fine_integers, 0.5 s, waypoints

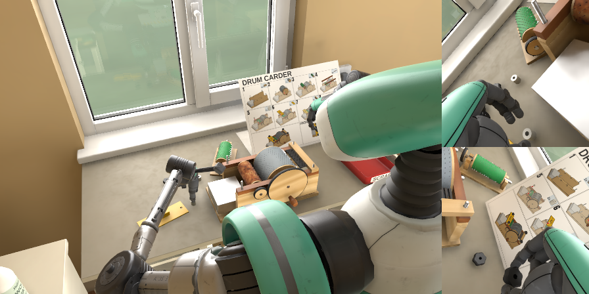R 646 -286 976, -1 -1 -100, 70 72 -2, 12, tips 15 28 124, 15 66 125, 6 45 63, -10 42 56, -22 42 51. L 570 203 895, 0 3 -100, -96 27 1, 30, tips 15 -25 124, 23 -69 125, 6 -69 125, -10 -40 66, -21 -39 60. Base. Camera -215 330 1655, 77 -23 -59, -32 -95 -5
64630,-28624,97562,-11746,-29041,204,1200,1497,2834,12409,1529,6568,12522,633,4499,6251,-974,4234,5595,-2202,4188,5086,56990,20339,89521,-18955,24889,359,2972,1516,-2454,12433,2340,-6927,12524,631,-6923,12495,-1011,-4010,6584,-2149,-3902,5965,0,0,0

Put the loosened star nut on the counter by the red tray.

64994,-30011,89084,-15748,-27178,250,0,1593,3995,12128,1680,5452,12217,633,4503,6246,-983,4251,5582,-2170,4190,5076,57001,20357,89547,-18957,24886,356,2956,1535,-2462,12434,2338,-6886,12525,630,-6931,12492,-1019,-4031,6546,-2123,-3905,5969,-2,1,1
